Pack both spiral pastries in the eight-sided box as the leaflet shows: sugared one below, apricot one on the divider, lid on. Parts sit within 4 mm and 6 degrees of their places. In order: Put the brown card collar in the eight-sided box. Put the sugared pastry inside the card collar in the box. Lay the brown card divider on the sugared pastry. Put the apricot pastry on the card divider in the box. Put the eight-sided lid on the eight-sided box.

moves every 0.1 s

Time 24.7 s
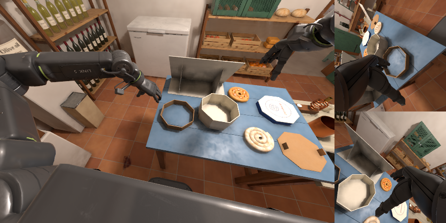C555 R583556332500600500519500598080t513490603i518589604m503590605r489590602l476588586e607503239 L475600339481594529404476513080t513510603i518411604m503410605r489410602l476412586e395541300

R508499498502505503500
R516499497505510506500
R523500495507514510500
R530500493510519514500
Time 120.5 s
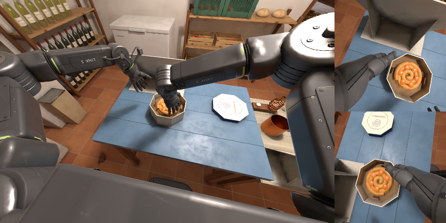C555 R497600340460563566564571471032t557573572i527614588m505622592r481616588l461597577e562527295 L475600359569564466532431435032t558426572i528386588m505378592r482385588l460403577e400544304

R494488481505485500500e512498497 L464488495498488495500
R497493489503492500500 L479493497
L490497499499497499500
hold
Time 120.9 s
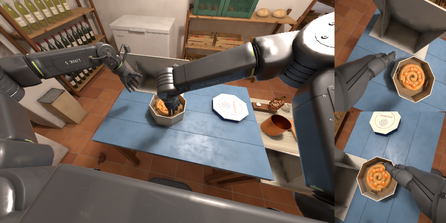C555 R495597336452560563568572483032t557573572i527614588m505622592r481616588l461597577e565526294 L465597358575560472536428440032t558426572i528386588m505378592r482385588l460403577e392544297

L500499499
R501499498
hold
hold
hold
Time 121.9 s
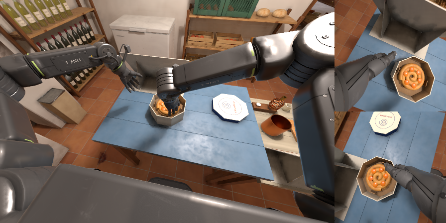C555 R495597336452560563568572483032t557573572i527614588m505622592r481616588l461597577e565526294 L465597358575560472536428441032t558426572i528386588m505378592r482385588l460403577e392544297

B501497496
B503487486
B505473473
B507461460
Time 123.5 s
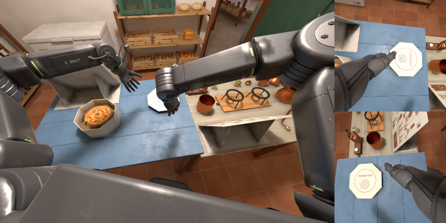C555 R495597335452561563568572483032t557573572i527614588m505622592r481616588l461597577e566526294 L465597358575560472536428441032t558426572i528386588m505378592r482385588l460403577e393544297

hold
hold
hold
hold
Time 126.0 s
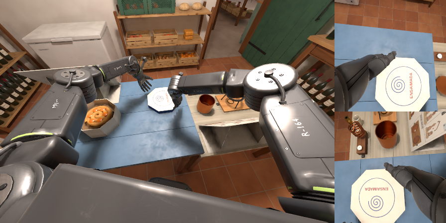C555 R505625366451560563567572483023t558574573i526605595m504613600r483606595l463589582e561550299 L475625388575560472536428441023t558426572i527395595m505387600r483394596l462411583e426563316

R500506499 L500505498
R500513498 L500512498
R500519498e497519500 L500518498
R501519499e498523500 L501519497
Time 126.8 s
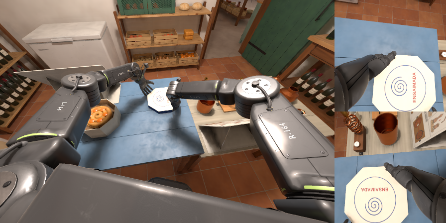C555 R503633367451560563567572483023t558574573i526605595m504613600r483606595l463589582e558558299 L476633387575560472536428441023t558426572i527395595m505387600r483394596l462411583e427567316

R495495503 L507495494
R497490501500500500500 L505489496r500501500
R499481500i500499500 L503480497i499500500r500503501
R500472499m500497502r500497502 L502472496500499500500m500503502r500504502
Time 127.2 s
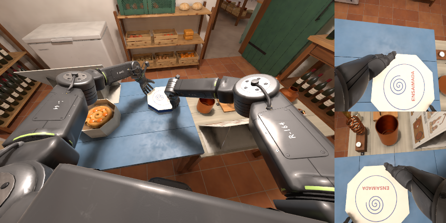C555 R502630368452561563568571483024t558574573i526605595m504615598r483609594l463589582e557557299 L477629386574561473537428441024t558426572i527395595m505385598r483391593l462410582e425565316

R502462498501496501500 L502462491500496500500e483474498
R505456496501491501500m501496502r500496503 L501457485500491499500m500504503r500505503e474467494
R507460493501485501500r500495503 L500461476499486499500
R509469491500481501500m501495503 L500469469499481499500m500504503
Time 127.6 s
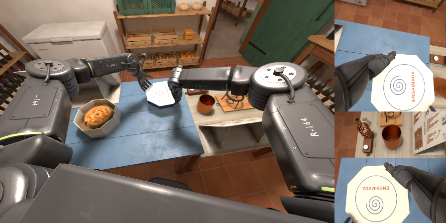C555 R503616366445561557569571490023t558574573i526605594m505614598r483608594l463589582e563549299 L477616382577561482544429445024t558426572i526395595m505386599r483392594l462410582e416554314

R510476491500478501500r500495503 L501476465499479499500m500504503r500505504
R509479492500477501500r500495503 L502480464499478499500m500505503r500506504
R509480492501477501500m500495503r500495504 L504481464499478499500
R508481492501477501500r500494504 L505481464499478499500
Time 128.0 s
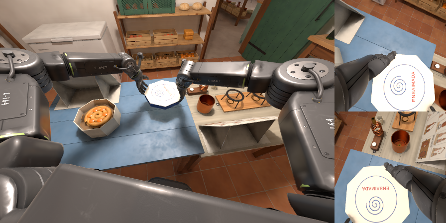C555 R507610363432562540570571509023t558574573i527605594m505614599r483608594l463589582e572545296 L477609371579561503557429459023t558426572i526395595m505386599r483393595l462410582e406544308

R507481492501477501500 L506481464500478499500m500505502r500506503
R505481492500477502500r500493504 L507481464500478499500
R504480493500477502500m500495503 L507481464500478499500m500505503r501507504
R503480493500477502500 L509481465499478498500
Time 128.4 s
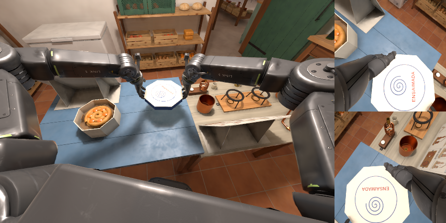C555 R508604361425562523566571524023t558574573i527605594m505613599r483607595l463589582e579544294 L477604361576561522565429473023t558426572i526395595m504387599r483393594l462410582e401538304

R502481493500477502500r500493504 L510482466499478498500i501500500
R502481493500477502500m501495503 L511482466499478498500e506485500
R500481492500476502500 L512481467500477499500
R499481492500477502500 L512481468500477499500
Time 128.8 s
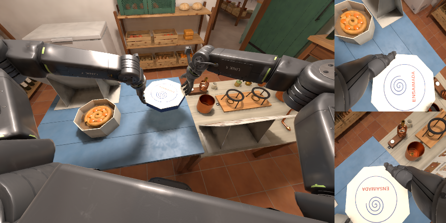C555 R510597358421562499555571543023t558574573i527605594m505613599r483607595l463589582e582544292 L480597349566561543570429494023t558426572i527394594m505387599r483393595l462410582e402533303

R498482492500477502500m500494503r501492504 L513481469501478499500r500507505
R497483492500479502500 L512483472501480499500i499500500
R497486493500482502500m500495503e496497501 L511485477501483499500r500508505e518485507
R497489494500486502500e496495501 L509489483500487499500m500506504e517485505
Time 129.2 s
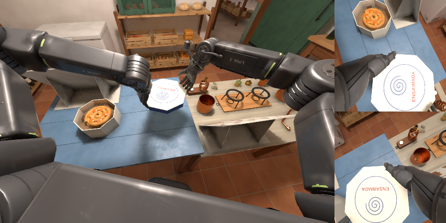C555 R509592356423561481544571555022t558574573i527605594m505612600r483606595l463589582e582544292 L483591340554561557570429510023t558426572i526395594m504387599r482393595l462410582e407528305

R497493495 L507493490500492499500e511488503
Lr501508504
Rr500493504
R497499497499499501500 L502499500r501508504
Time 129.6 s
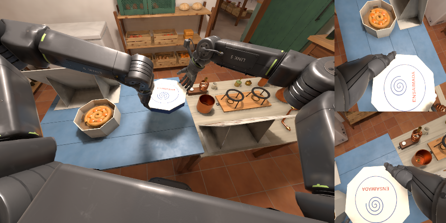C555 R509591356424561478541571557023t558574573i527605594m505613599r483606595l463589582e582542292 L483591338551562560569429514023t558426572i526395594m504387600r483394595l462410582e410524305

Lm501505503
Rm501495504
R498499497
hold
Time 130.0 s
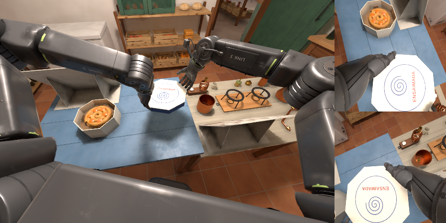C555 R509591355425561477540571557023t558574573i527605594m505613600r483606595l463589582e581542293 L483591338551562560569429514023t558426572i526395594m505387600r483394595l462410582e410524305

Rr500492505 B500501501
hold
Rm500494503 Lm500505502 B499502502
B499504504
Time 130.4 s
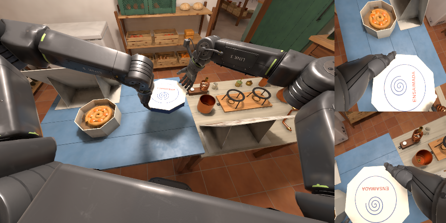C555 R509591355424561477540571557023t558574573i527605594m505613600r483606595l463589582e581542292 L483591338551562560569429514023t558426572i526395594m505388600r483394595l462410582e410524305

B499505504
B499505504
Rm500495502 B499505505
B499506507
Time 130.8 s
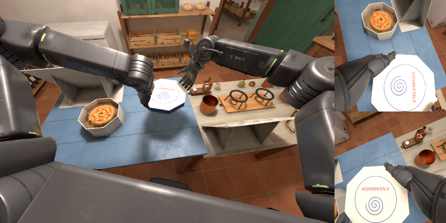C555 R509591356425561477541571557022t558574573i527605594m505612600r483606595l463589582e582542292 L483591338551562560569429514023t558426572i526395594m505388599r483394595l462410582e410524305

Li501500500 B498507507
Lm500504503 B498508507
Rm501496503r501492504 B498508508
B498508509
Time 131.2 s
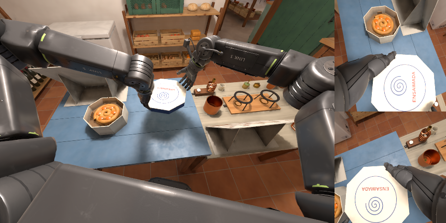C555 R509591355425561477540571557022t558574573i527605594m505612599r483606595l463589582e581542293 L483591338551562560569429514023t558426572i527394594m505387600r483394595l462410582e410524305

B498509509
B498510509
Li499500500 B498510509
B498510509
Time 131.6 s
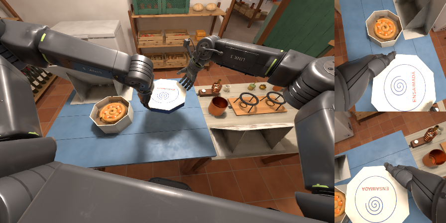C555 R509591355425561477540571557023t558574573i527605594m505613600r483606595l463589582e582542292 L483591338551562560569429514023t558426572i526394594m505387600r483394595l462410582e411524305

Rr500493504 B498510510
B498510510
Lm499504503 B497510510
B497511510
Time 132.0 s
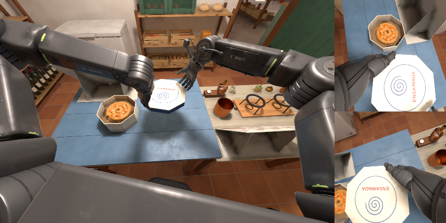C555 R509591355425561477540571557023t558574573i527605594m505613600r483606595l463589582e582542292 L483591338551562560569429514023t558426572i526394594m504387600r483394595l462410582e411524305

Rm500496503 Lr500507504 B498511510
B498510510
Lm500505502 B498510510
Rm500495502 B498510510
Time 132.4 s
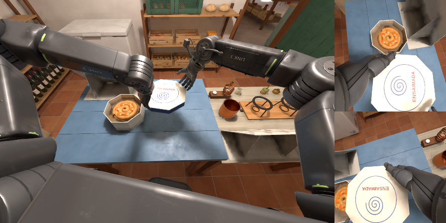C555 R509591355425561477540571557023t558574573i527605594m505613600r483606595l463589582e581542293 L483591338551562560569429514023t558426572i526394594m504387600r483394595l462410582e410524305

B498509509
B498509509
Lm501504503 B498509508
B498508507
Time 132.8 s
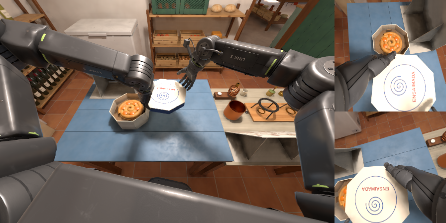C555 R509591355425561477540571557022t558574573i527605594m505612599r483606595l463589582e582542292 L483591338551562560569429514023t558426572i526394594m504387600r483394595l462410582e411524305

B498507507
Lr501508505 B498507507
B499506506
B499505505
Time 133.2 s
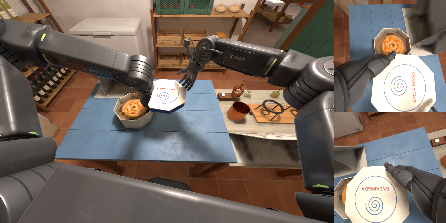C555 R509590356425561477540571557023t558574573i527605594m505613599r483606595l463589582e582542293 L483591338551562560569429514023t558426572i526394594m505387600r483393595l462410582e410524305

Rm500496503r500492505 B499505505
B499504504
Lr501508504 B499503503
Rr501492505 Lm500505502 B499502502
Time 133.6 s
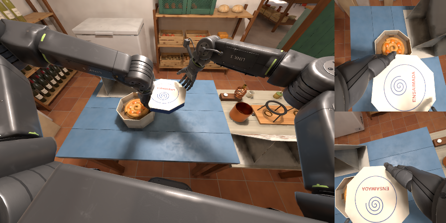C555 R509591355425561477540571557023t558574573i527605594m504613600r483607595l463589582e582542292 L483591338551562560569429514023t558426572i526394594m505387600r483394595l462410582e410524305

B500502502
hold
Rr501491504
B499501501
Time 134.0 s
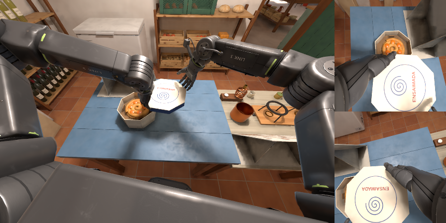C555 R509591356425561477540571557023t558574573i527605594m505613600r483606595l463589582e582542292 L483591338551562560569429514023t558426572i526394594m505388599r483394595l462410582e410524305

Lm500504503r500508504 B499502502
B499503503
Lm500504503 B499504504
B499506505
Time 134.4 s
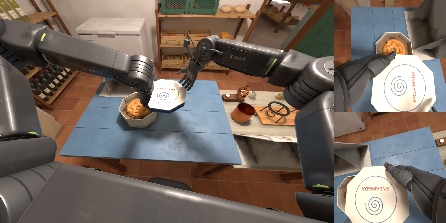C555 R509590356425561477540571557023t558574573i527605594m505613600r483606595l463589582e582542292 L483591338551562560569429514023t558426572i526394594m505387600r483394595l462410582e410524305

B499507506
B499507507
B498507508
Lr500507504 B498508508
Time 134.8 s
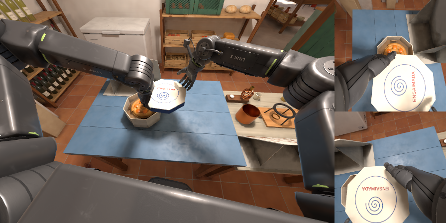C555 R509591355425561477540571557023t558574573i527605594m505613600r483606595l463589582e582542292 L483591338551562560569429514023t558426572i526394594m505387600r483394595l462410582e411524305

Rr500492505 B498509509
Rm501495502 B498510509
B498510509
B498510510
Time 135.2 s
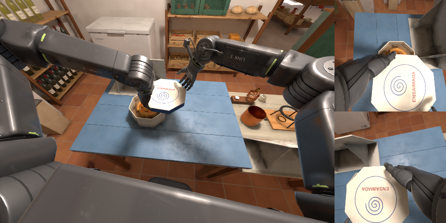C555 R509591356425561477540571557022t558574573i527605594m505612600r483606595l463589582e581542293 L483591338551562560569429514023t558426572i526394594m505387600r483394595l462410582e410524305

Lr501508505 B497510510
Rm500496503 B497510510
B498510510
Rm500496503 B498510510
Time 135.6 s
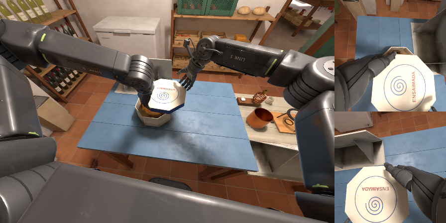C555 R509590356425561477540571557023t558574573i527605594m505613600r483606595l463589582e582542292 L483590338551562560569429514023t558426572i526394594m505387600r483394595l462410582e411524306

B498510510
B498510509
Rr501492504 B498509508
B498508508
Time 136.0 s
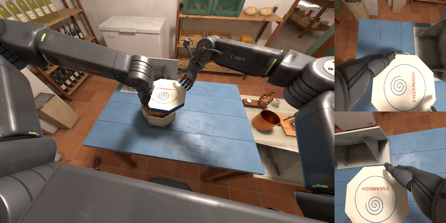C555 R509591355425561477541571557023t558574573i527605594m505613600r483606595l463589582e582542292 L483591338551562560569429514023t558426572i526394594m505387600r483394595l462410582e410524305

B498507508
Rm500496502 B498507506
B499506505
B499505505
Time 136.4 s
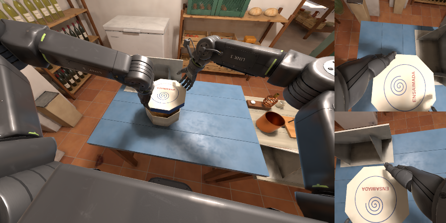C555 R509590356425561477541571557022t558574573i527605594m505612600r483606595l463589582e582542292 L483591338551562560569429514023t558426572i526394594m505387600r483394595l462410582e410524305

B499504504
B499503503
Rm500497502
hold
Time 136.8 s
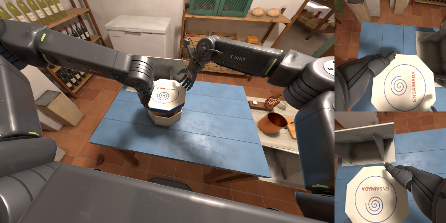C555 R509591356425561477541571557023t558574573i527605594m505613600r483606595l463589582e582542293 L483591338551562560569429514023t558426572i526394594m505387600r483394595l462410582e410524305

hold
hold
Lr500509504
hold
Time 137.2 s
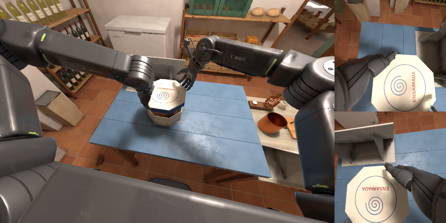C555 R509591356425561477540571557023t558574573i527605594m505613599r483606595l463589582e581542293 L483591338551562560569429514023t558426572i526394594m505387600r483394595l462410582e410524305

Rr500492505 Lm500504502
hold
hold
hold
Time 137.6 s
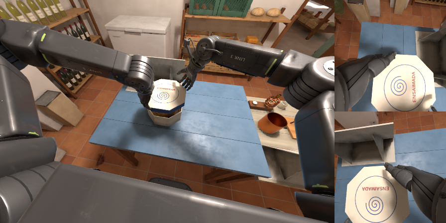C555 R509591356425561477540571557023t558574573i527605594m505613599r483607595l463589582e581542293 L483591338551562560569429514023t558426572i526394594m505388600r483395595l462410582e410524305

R499510502500500502500 L502509504502500499500r501507504
R501521507m501496503 L501520508
R501531511501501502500 L502531512503500499500
R501535513500501502500 L503534515502500500500m500503502
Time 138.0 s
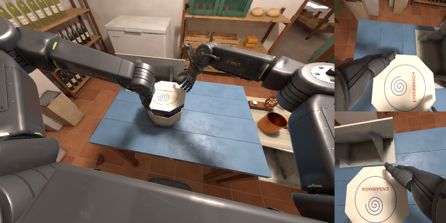C555 R510598359424561478540571558022t558574573i527605594m505612600r483606596l463589582e580546294 L483598341551561561569429513023t558426572i526394594m505388600r483395596l462410582e411528307

R503531515497501504500 L506525518498500502500
R507524515493500507500r500492503 L509513519494500505500r501506504
R507519513492500508500r500493503 L510505516492500505500m500502502
R506516508492500507500m500497501 L510504512493500505500e519497508
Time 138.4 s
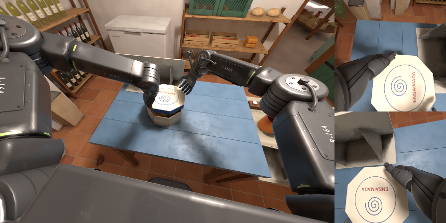C555 R512606364420554473535578553022t558574573i527605594m505611601r483604596l463589582e575554295 L485603347547568556573435518023t558426572i526394594m505388600r483394596l462410582e416530311

R502515502m500498501 L506507506
R499513497m500498500r500495503 L502509501r500506503
R495508493m500499500 L499507496m500502501
R493504490r500495503 L496504493
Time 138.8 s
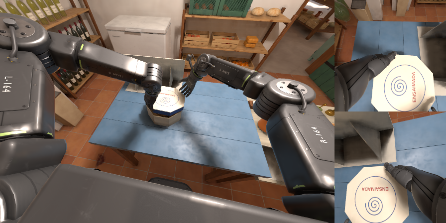C555 R512610364419552472534580550022t558574573i527605594m505612600r483605596l463589582e573558296 L486606347546571554575437519023t558426572i526394594m505388600r483395596l462410582e419531312

R493501489501500500500r501495503 L496505492502500498500r500505503
R493501490503500499500 L496507492504500497500m500502500
R494501491504500498500m500499501 L497509494505500496500
R495502492505500498500r500495503 L497509494505500496500
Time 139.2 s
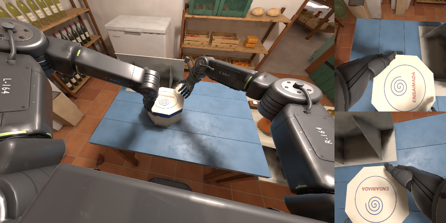C555 R511611362420555474536577553023t558574573i527605594m505613599r483606595l463589582e576557295 L484609345548567556573434517022t558426572i526394594m505388600r483395596l462410582e417532311

R495502492505500498500 L497509494506500496500m500501501
R495503493505500498500 L498509495506500496500
R496504493504500497500 L498510495505500496500r500504502
R496504494503500498500m500498502 L499510497504500496500
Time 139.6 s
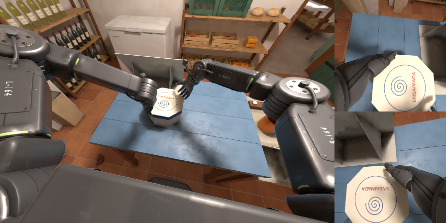C555 R510612361422559477538573557023t558574573i527605594m505613599r483606595l463589582e578556295 L483611343550563560571431513023t558426572i526394594m505388600r483395596l462410582e415535311

R497503496502500499500 L500507498
hold
Lm500501500
hold
Lm500500501
Rm500497501 Lm500500501r501504502
R498501497 L501501500
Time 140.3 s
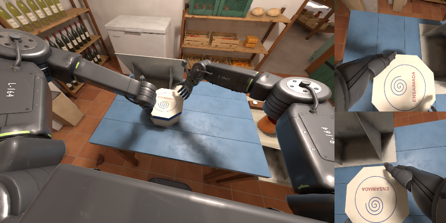C555 R510613360423560479539571559023t558574573i527605594m505613600r483606595l463589582e578556294 L483613343551560561569429512023t558426572i526394594m505387600r483394595l462410582e414536311

R499504497 L501505500
R499508497 L501508500r500504503
R499510497 L501509500
R498508498m500498501 L501508500
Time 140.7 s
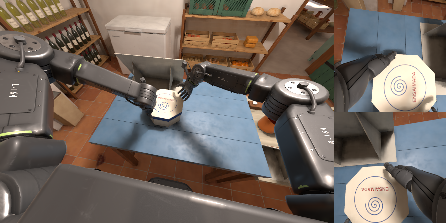C555 R510616360423560479539571559022t558574573i527605594m505612600r483606595l463589582e578557294 L483616343551560561569429512023t558426572i526394594m505387600r483394595l462410582e414538312

Lm500502501
Rm500499501
R499500497
hold
hold
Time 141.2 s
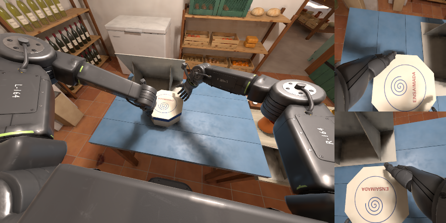C555 R510617360423561479539571559023t558574573i527605594m505613600r483606596l463589582e578558295 L483617343551561561569429512023t558426572i526394594m505387600r483394596l462410582e415539312

R502500500 L498500498
R505500502 L495499496m499501500e497498498
R508500503 L492499494
R509499504m500501500 L491498493m500499499r499502501
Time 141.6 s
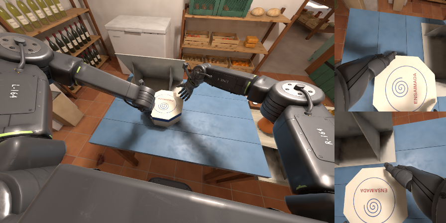C555 R511617361423560478539571558022t558574573i527605594m505611601r483602598l463589582e578558294 L481617342552560561569429512022t558426572i526394594m504389600r483397598l462410582e413538311

R508493503m500501499r500501499 L492494494501500500500r499499499
R506485502r500504498 L494486495r500497498
R504474501r500504497 L497474497r500497498
R503465498r500503498 L498465496
